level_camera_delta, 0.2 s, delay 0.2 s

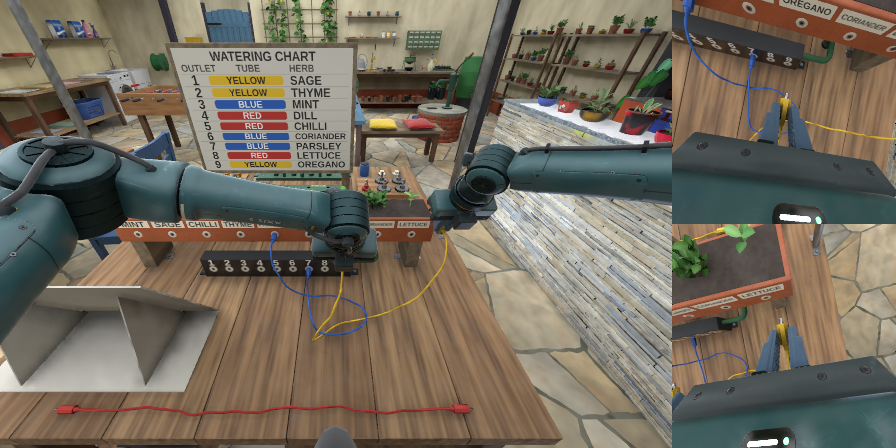R 242 349 485, 0 87 50, 100 -1 1, 13. L 14 387 411, -1 87 49, 100 1 -1, 13. Base. Head 0 35. Camera 580, 0 58 82, 100 0 0

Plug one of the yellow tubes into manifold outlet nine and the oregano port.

R501510506500500500487 L500515511500500500487 B500500500
